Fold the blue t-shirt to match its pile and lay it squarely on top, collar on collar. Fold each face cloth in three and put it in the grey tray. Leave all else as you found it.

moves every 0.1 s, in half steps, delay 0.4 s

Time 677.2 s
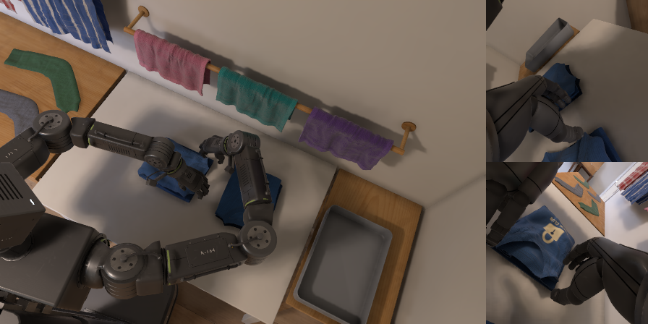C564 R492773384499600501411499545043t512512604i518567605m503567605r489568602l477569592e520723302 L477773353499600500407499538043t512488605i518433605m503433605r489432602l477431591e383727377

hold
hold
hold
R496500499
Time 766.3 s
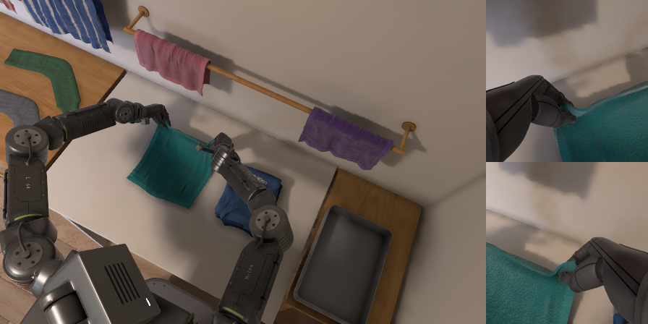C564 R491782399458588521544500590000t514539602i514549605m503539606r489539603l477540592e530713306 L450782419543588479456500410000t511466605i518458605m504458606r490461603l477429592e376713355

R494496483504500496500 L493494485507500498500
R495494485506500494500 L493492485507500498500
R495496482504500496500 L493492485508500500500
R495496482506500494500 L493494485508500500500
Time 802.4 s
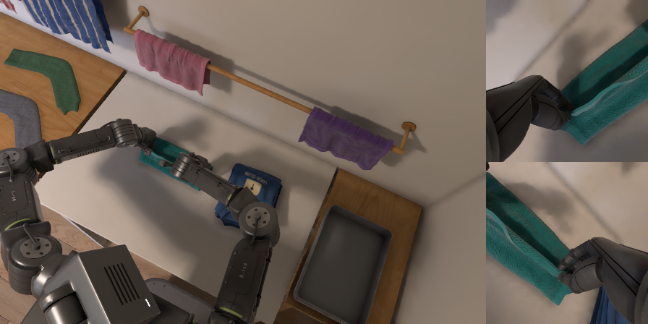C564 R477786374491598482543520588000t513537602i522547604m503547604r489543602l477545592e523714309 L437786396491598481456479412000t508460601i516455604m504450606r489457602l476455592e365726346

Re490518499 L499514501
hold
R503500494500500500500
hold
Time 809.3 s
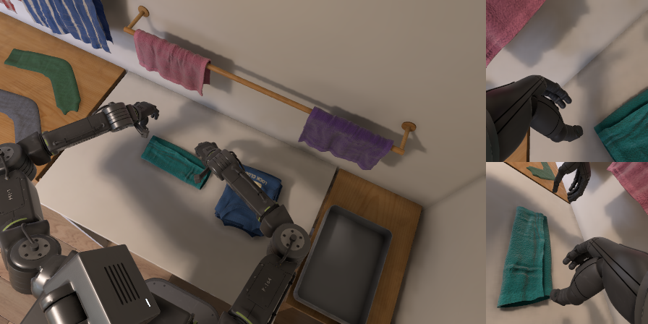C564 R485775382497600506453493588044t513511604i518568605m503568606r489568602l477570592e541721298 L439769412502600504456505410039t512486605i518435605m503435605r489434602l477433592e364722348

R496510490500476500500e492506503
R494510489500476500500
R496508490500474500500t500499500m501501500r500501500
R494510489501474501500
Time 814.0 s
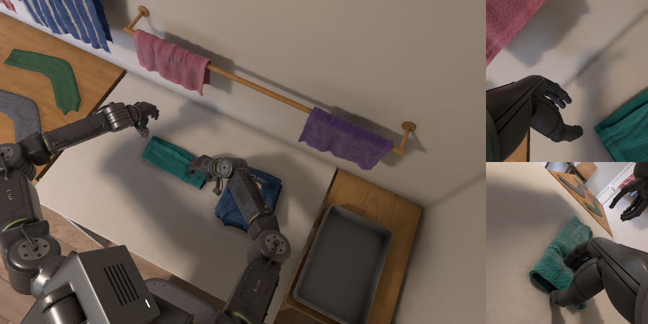C564 R481795377491599505412490547048t512509604i517570605m503570605r489570602l477572592e531736298 L439769412502600504456505410039t512486605i518435605m503435605r489434602l477433592e364722348

R497502497t501516495i500487498m500491499r500494500l500494500
R497502497t500503500i500493499m500494500r500494500
R497504497t499495502i500497500m500498500r500498500l500498500
R497504497t499488504i500501501m500500501r500501500l500501500
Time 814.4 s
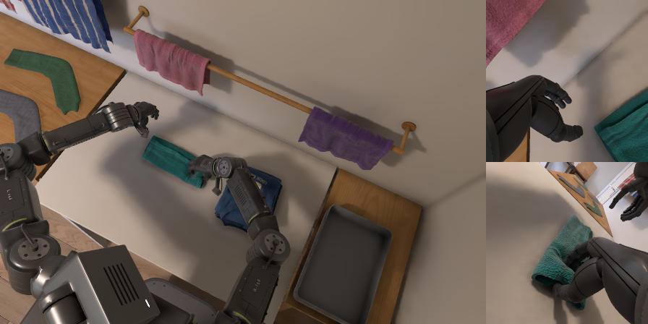C564 R481795377491599505412490547035t513520604i517566605m503568604r489565602l477566592e530736298 L439769412502600504456505410039t512486605i518435605m503435605r489434602l477433592e365722348

R497504497t498484504i501505501m500502501r500503500l500503500
R496504499t499488503i501504501m500501502r500501500l500501500
hold
R496504499t500500501i500501501m500499501r500498500l500498500
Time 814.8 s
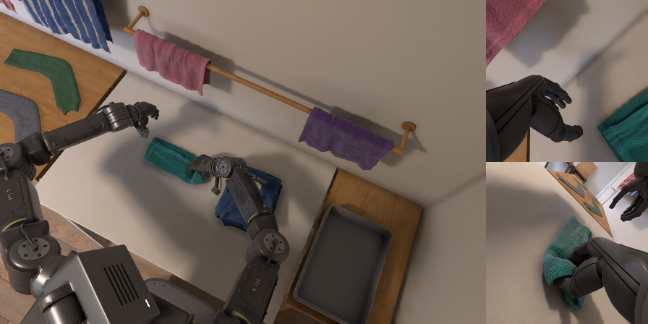C564 R480795377491599505413489547012t514533601i517556604m503559604r489559602l477560592e530736298 L439769412502600504456505410039t512486605i518435605m503435605r489434602l477433592e365722348

R496504499t500506499m500501500r500495500l500495500
R496502499t501515497i500496500m500499500l500495500
R496504499t502524492i500491497m500497499r500496500l500495500
R496504499t503526489i500488496m500495499
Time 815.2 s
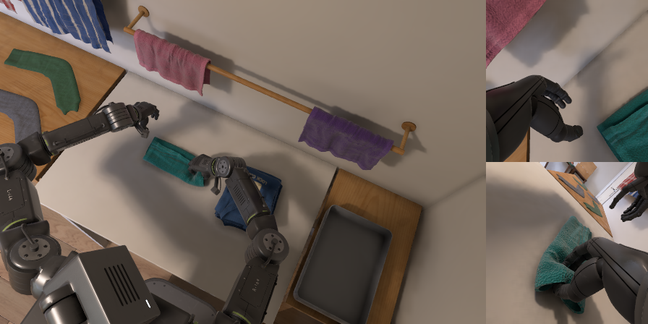C564 R480795378491599505413489547026t513519604i518558604m503558604r489560602l477562592e529736299 L439769412502600504456505410039t512486605i518435605m503435605r489434602l477433592e365722348

Rt503521490i499488496m500494499r500497500l500497500
R497502497i499488496
R497504497t503521490i499487496m501494499r500498500
R496504499i500486496r500498500l500499500
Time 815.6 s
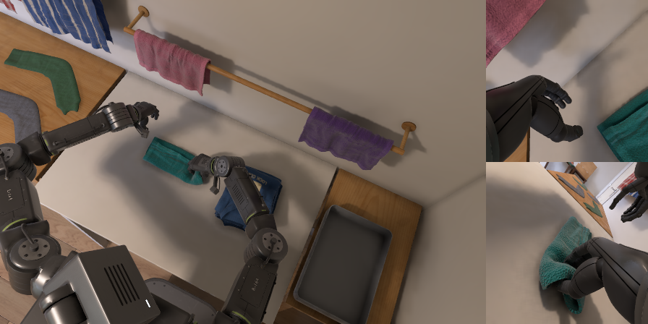C564 R479795378491599505413489547011t513531602i518554604m503556603r489555602l477557592e528736299 L439769412502600504456505410039t512486605i518435605m503435605r489434602l477433592e364722348

Rt503522489m500493498r500498500l500498500
R496504499i500485495m500493498r500497500
R496504499t503523488m500493498
R496504499l500499500
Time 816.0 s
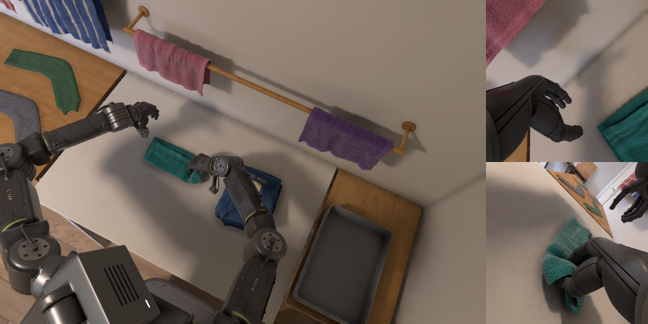C564 R479795378491599505413490547007t513534602i517553604m503554604r489553602l477554592e528736299 L439769412502600504456505410039t512486605i518435605m503435605r489434602l477433592e364722348

R496504499i499485495
R496504499
R496504499m500493498l500499500
R496502499t503524488i500484495r501499500
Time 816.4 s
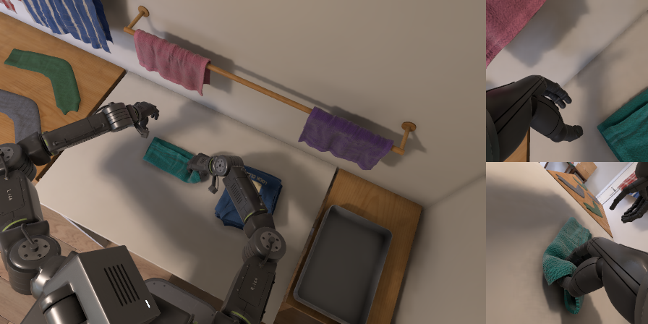C564 R478795378491599505413490547007t514534602i518553604m503553604r489551602l477552592e527736300 L439769412502600504456505410039t512486605i518435605m503435605r489434602l477433592e365722348

hold
R499504499i500484494m501492497r500498500l500499500
Rt503525487i500484494
Rr500498500l500499500
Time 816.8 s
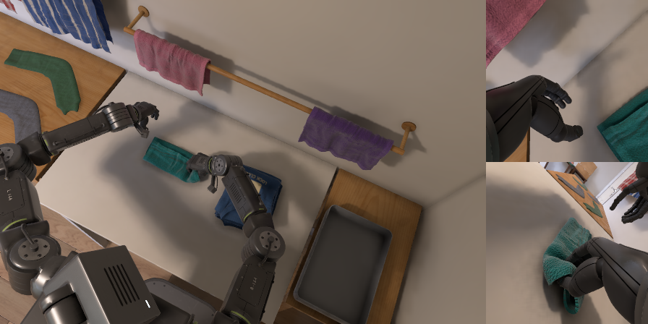C564 R477795379491599505413490547007t513533602i517553604m503553604r489550602l476551592e527736300 L439769412502600504456505410039t512486605i518435605m503435605r489434602l477433592e365722348

hold
hold
hold
R499486499503500503500
R497474497503500506500
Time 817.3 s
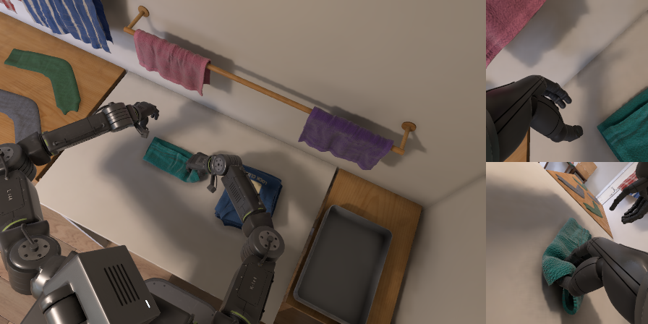C564 R477794379491599505413490547007t514533603i518552605m503553604r489549603l476549592e526736300 L439769412502600504456505410039t512486605i518435605m503435605r489434602l477433592e365722348

R496460499504500507500t503526487
R496454499506500508500i499483493m500491497
R493450499506500508500r500498499l501499500
R494450500506500508500
R493450502506500508500t502526486i498482493
R494450500504500510500m501490496r500498500
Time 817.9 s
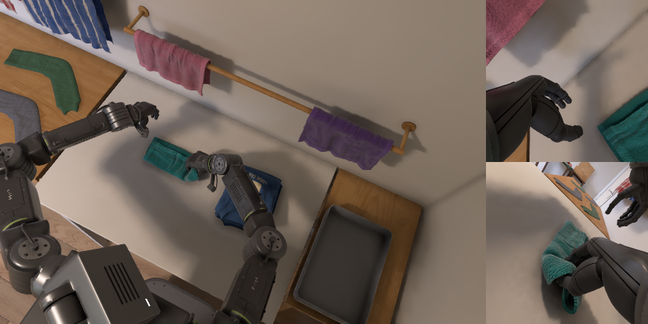C564 R477791379488599506413487547007t514534603i518553605m503553604r489549603l476549592e528735300 L439769413502600504456505410039t512486605i518435605m503435605r489434602l477433592e364722348

R493450499504500510500
R493448499504500510500
R490446502506500508500e509480505
R490444502506502508500l500499500
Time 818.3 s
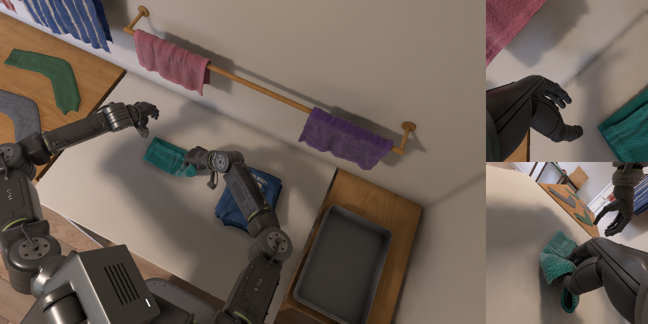C564 R475784380484598509413482547006t514534603i519553605m503553605r489548602l477549592e531733299 L439769412502600504456505410039t512486605i518435605m503435605r489434602l477433592e364722347

R489442503506504511500
R486442503506504511500
R486440503507504513500
R485440505507504513500i499480492
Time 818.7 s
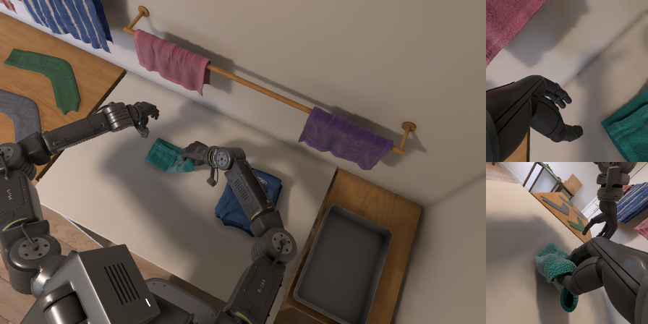C564 R474774380478597512415475546006t514534603i517553606m503553605r489548603l477548592e534731299 L439769412502600504456505410039t512486605i518435605m503435605r489434602l477433592e364722347

R486440503507506513500
R487440502506506511500
R492440500506504511500
R496442499507506510500
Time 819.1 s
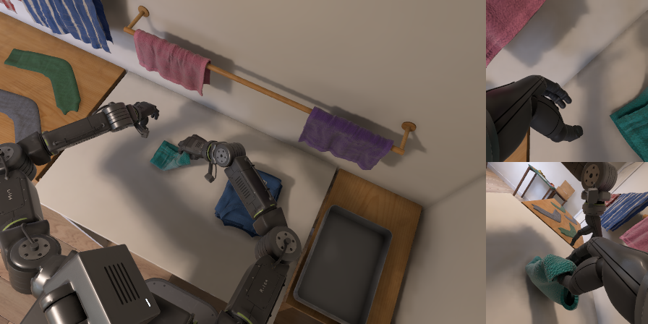C564 R471764382473595516417469547006t514535603i517554606m503553605r489548603l477547592e536728299 L439769412502600504456505410039t512486605i518435605m503435605r489434602l477433592e364722347

R500446497507510510500
R503446494506516508500e525476491
R505448491504518507500e529468489
R510448487506520506500
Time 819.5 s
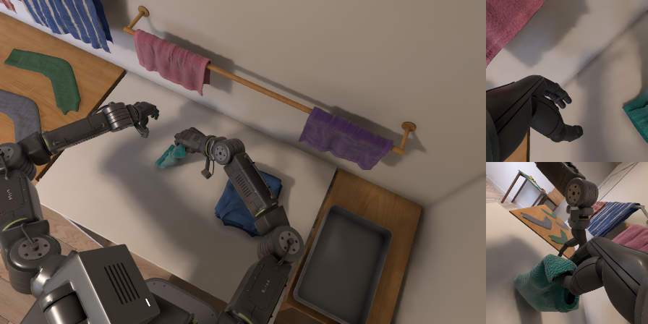C564 R469754383467592520421461548006t513535602i514554605m503553606r489548603l477547592e537726299 L439769412502600504456505410039t512486605i518435605m503435605r489434602l477433592e364722347

R514450486506520506500
R517450483506522506500
R521450481504522507500
R524450478504520507500
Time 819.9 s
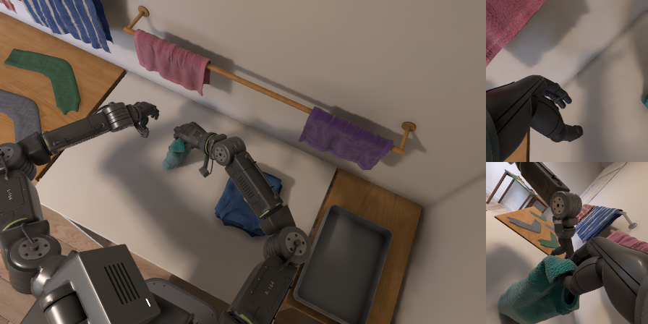C564 R469745383465590526427456553006t512535602i514554605m503553606r489548603l477547592e541722298 L439769412502600504456505410039t512486605i518435605m503435605r489434602l477433592e364722347

R528452477504520507500
R531452474506520506500
R535454472506522506500
R535458472504520504500
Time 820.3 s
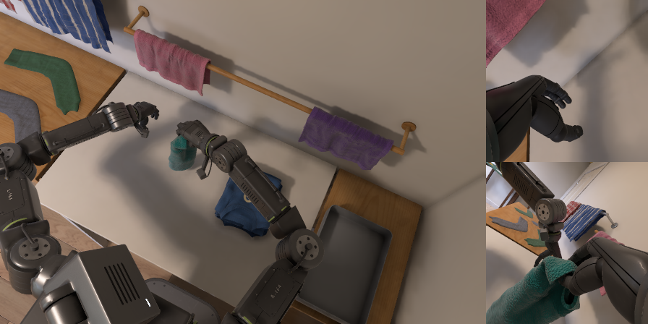C564 R471736381466588534436452560006t511535602i514554605m503554606r489549603l477547592e547716294 L439769412502600504456505410039t512486605i518435605m503435605r489434602l477433592e364722347

R525470480503514503500
hold
hold
hold
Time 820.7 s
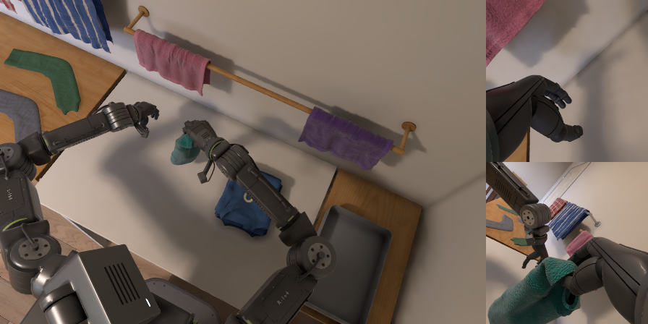C564 R476728377467586540445448566006t511535602i514554605m503554606r489549603l477547592e553714289 L439769412502600504456505410039t512486605i518435605m503435605r489434602l477433592e364722347

hold
hold
hold
R501498496501502501500
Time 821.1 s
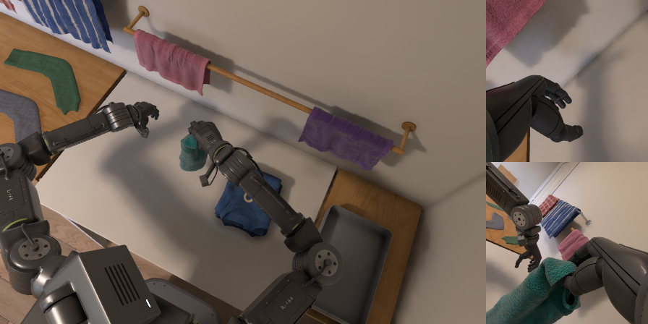C564 R480724375469585543450447568006t510535602i514554605m503554606r489549604l477547592e555713287 L439769412502600504456505410039t512486605i518435605m503435605r489434602l477433592e364722347

hold
hold
hold
hold
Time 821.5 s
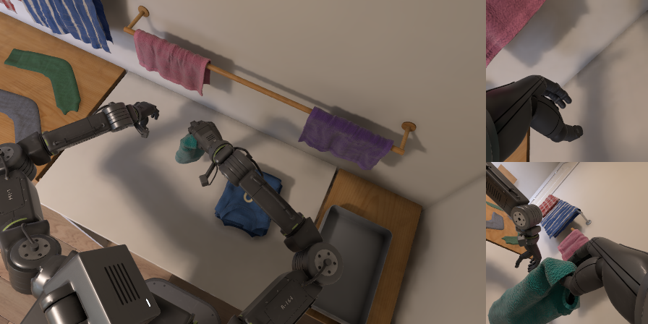C564 R480724375469585543450447568006t510535602i514554605m503554606r489549604l477547592e555713287 L439769412502600504456505410039t512486605i518435605m503435605r489434602l477433592e364722347

hold
hold
hold
hold
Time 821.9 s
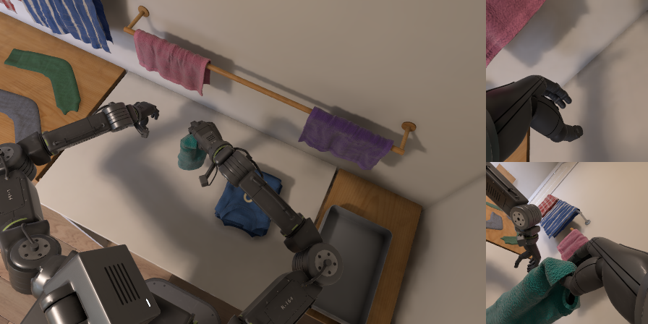C564 R480724375469585544451447569006t510535602i514554605m503554606r489549604l477547592e555714287 L439769412502600504456505410039t512486605i518435605m503435605r489434602l477433592e364722347

hold
hold
hold
hold
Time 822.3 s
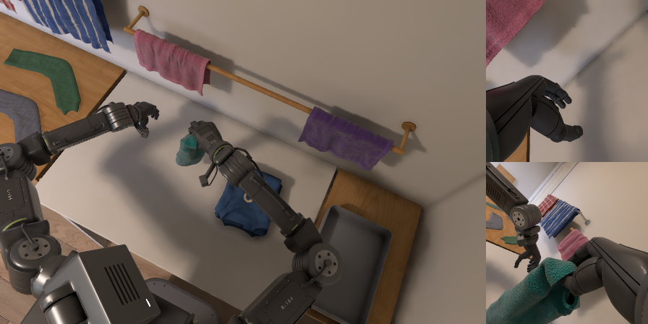C564 R480724375469585544451447569006t510535602i514554605m503554606r489549604l477547592e555714287 L439769412502600504456505410039t512486605i518435605m503435605r489434602l477433592e364722347

hold
hold
hold
hold
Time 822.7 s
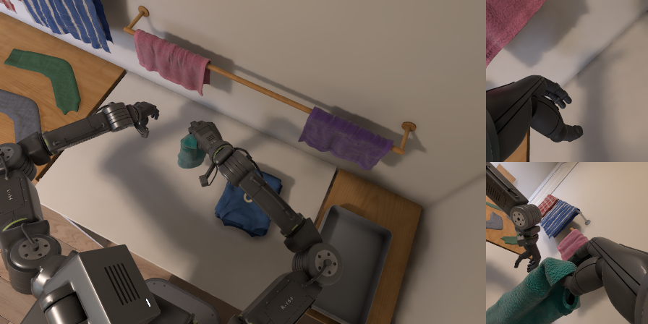C564 R480724375469585544451447569006t510535602i514554605m503554606r489549604l477547592e555714287 L439769412502600504456505410039t512486605i518435605m503435605r489434602l477433592e364722347

hold
hold
R524494484500508500500
R549488472500516500500
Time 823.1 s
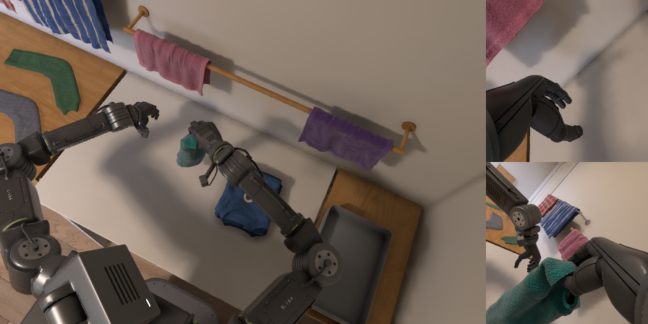C564 R480724375469585544451447569006t510535602i514554605m503554606r489549604l477547592e555714287 L439769412502600504456505410039t512486605i518435605m503435605r489434602l477433592e364722347

R567486462500524500500e539498448
R573486459497526500500
R571486460497526500500
R570486462497526500500
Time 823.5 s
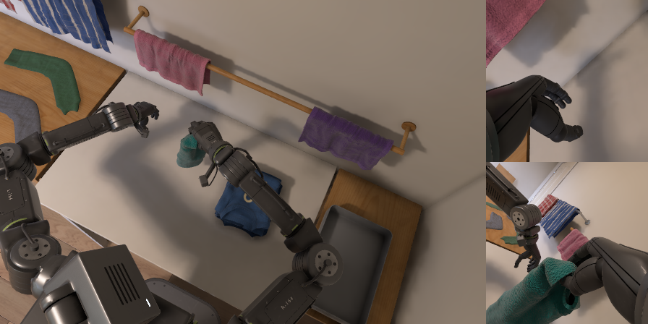C564 R480724375470585544451447569006t510535602i514554605m503554606r489549604l477547592e556714286 L439769413502600504456505410039t512486605i518435605m503435605r489434602l477433592e364722347

R570486462500526500500
R570488462500526500500
R571490460499526499500
R570490462499526499500r501496498
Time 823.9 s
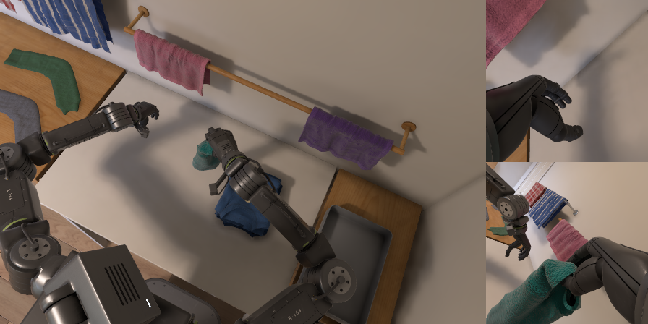C564 R493722369476585547462447576006t509535602i514553605m503554606r489550604l477547592e562713277 L439769412502600504456505410039t512486605i518435605m503435605r489434602l477433592e364722347

R570490462499526499500
R569490463499526501500m500488495
R569492463497526500500
R569494463497526500500r501492497e515486450
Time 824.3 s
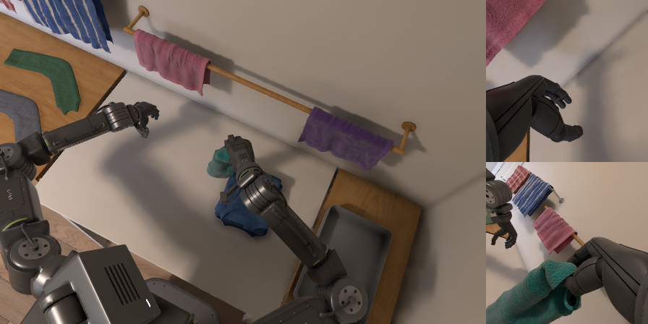C564 R505720363484585550474448581006t508535602i514553605m504555606r489550604l477547592e567713267 L439769412502600504456505410039t512486605i518435605m503435605r489434602l477433592e364722347

R569494463499526499500e513486449
R567496465499526499500e512488450
R567496465500526500500e507490452
R567498465500526500500t509526486
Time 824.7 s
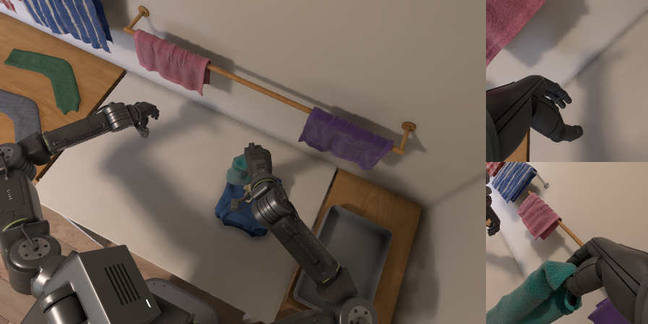C564 R516719357490586551486448584006t508535602i514552605m503554606r489551604l477547592e571712258 L439769412502600504456505410039t512486605i518435605m503435605r489434602l477433592e364722347

R567498465499520499500
R567498465497516500500
R569498466497512500500
R570500467497512500500
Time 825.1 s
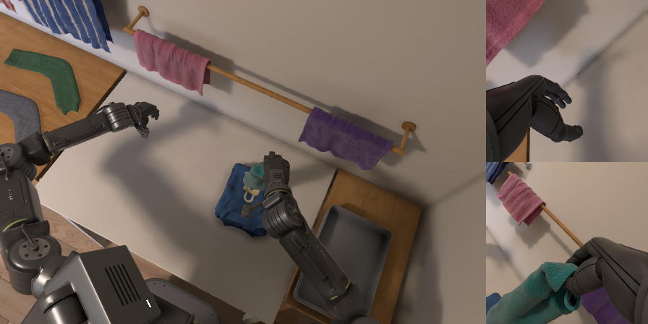C564 R530718351499586550500450586006t507534602i514552605m503554606r489549603l477547592e573710248 L439769412502600504456505410039t512486605i518435605m503435605r489434602l477433592e364722348

R569502469497512500500m501488495
R569502469497512500500
R567502470497512500500
R569502472497510500500
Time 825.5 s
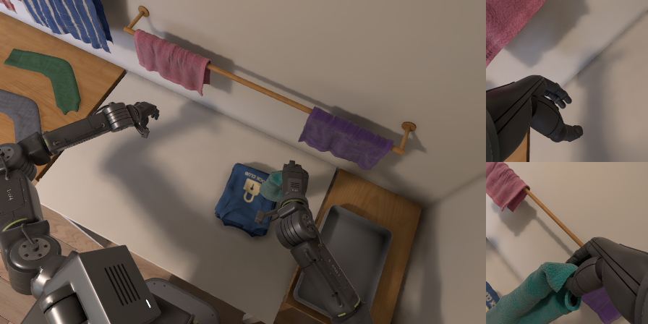C564 R542718345505587549510450586006t506534602i514551605m503554606r489549603l477547592e574708238 L439769412502600504456505410039t512486605i518435605m503435605r489434602l477433592e365722348

R570502473499510501500
R570504473499510501500
R570506473497512500500
R570506473497512500500
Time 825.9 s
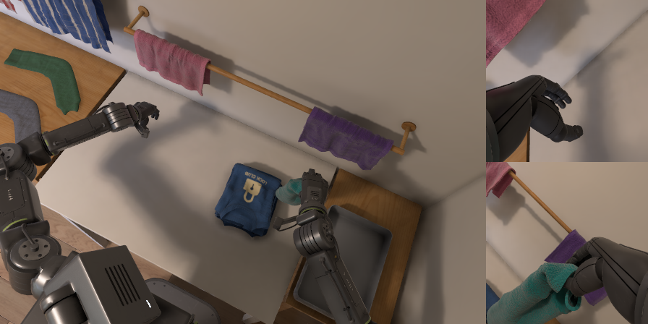C564 R554718340508588547516452586006t506534602i514551605m504554606r489549603l477547592e574706229 L439769412502600504456505410039t512486605i518435605m503435605r489434602l477433592e365722348

R569506475499512499500
R570506476499512499500
R569508477497512500500
R569508477497510500500
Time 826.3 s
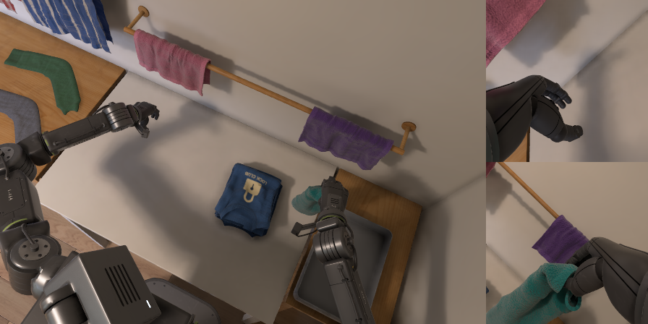C564 R567719335510588546521453586006t506534602i514551605m504554606r489549603l477547592e573705222 L439769412502600504456505410039t512486605i518435605m503435605r489434602l477433592e365722348

R569510477497510500500
R570510479499512501500
R570510479499512501500
R569510480497512500500
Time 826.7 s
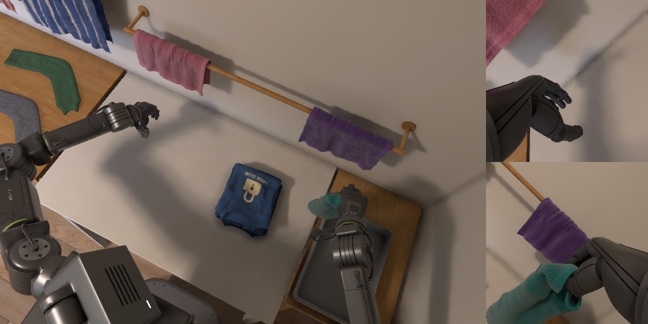C564 R579721332513589544527455585006t506534602i514550605m504554606r489549603l477547592e572704218 L439769412502600504456505410039t512486605i518435605m503435605r489434602l477433592e365722348

R569512480499512499500
R569514480499512499500
R569514480497512500500
R565514482497510500500t511527486
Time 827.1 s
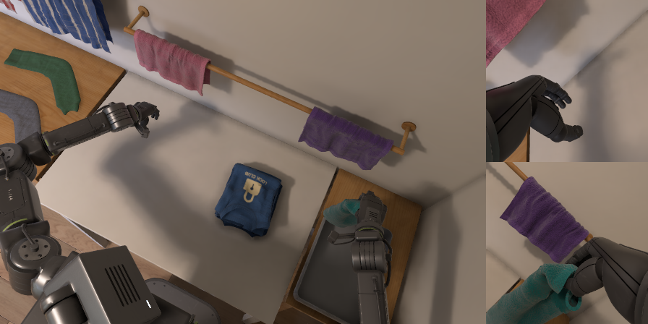C564 R590723328515590542532456584006t505534602i514550605m504554606r489549603l477547592e571703216 L439769412502600504456505410039t512486605i518435605m503435605r489434602l477433592e365722348

R545508488
R521504492500504500500
Rl500499500
hold
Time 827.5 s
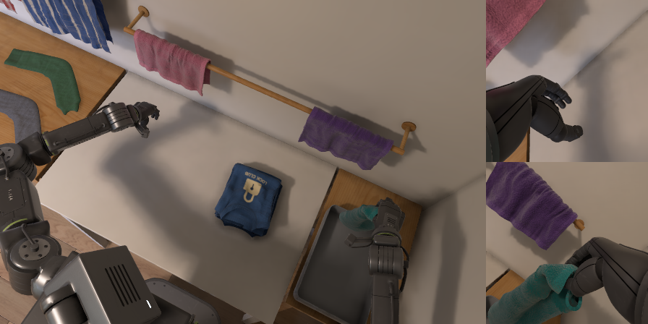C564 R603725325517590540537457582005t505534602i514550605m504554606r489549603l477547592e571704216 L439769412502600504456505410039t512486605i518435605m503435605r489434602l477433592e365722348

hold
R499498499
hold
hold
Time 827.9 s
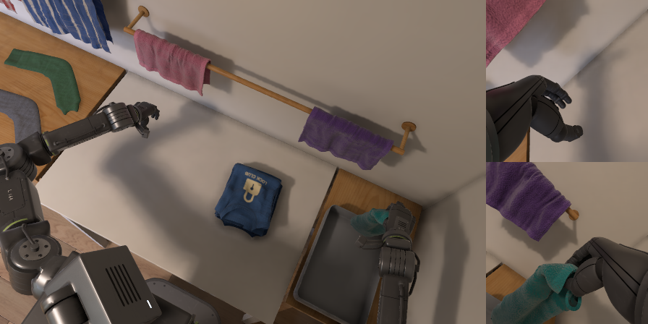C564 R610727323518591538540458581005t505534602i514550605m504554606r489549603l477547592e571704216 L439769412502600504456505410039t512486605i518435605m503435605r489434602l477433592e365722348

hold
hold
hold
hold
